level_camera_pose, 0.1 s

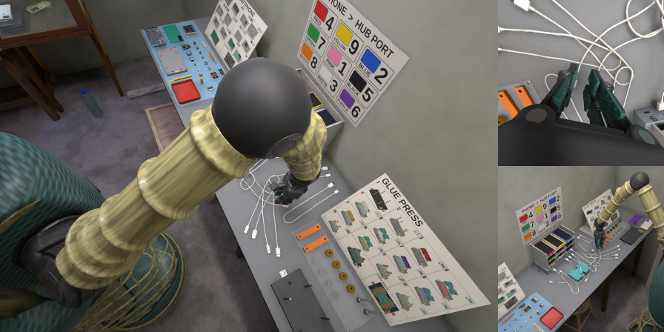R 214 870 347, -9 100 1, 8 0 100, 21. Base. Camera 943, 9 87 48, 100 -10 0
R554718337491600501508500600021 B500500500

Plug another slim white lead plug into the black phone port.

R554725334491600501510500599021
